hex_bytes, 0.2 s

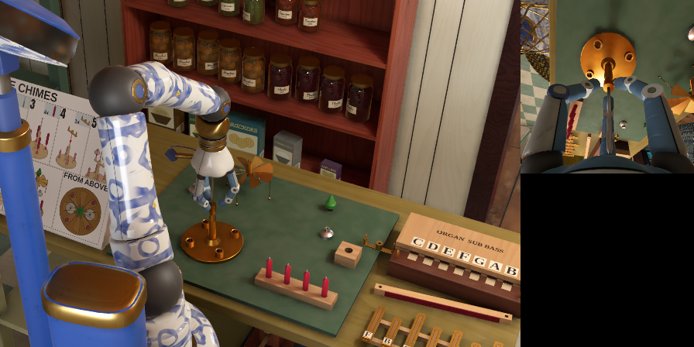R -66 1107 1425, 0 100 0, 59 0 81, 25, tips 0 -21 146, 19 9 146, -16 11 146. Base. Camera 1246, 2 59 81, 100 -4 0

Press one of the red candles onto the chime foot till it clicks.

7BF6A573C7D27FF75BCD08007F880D8008008007F17F9808800800800
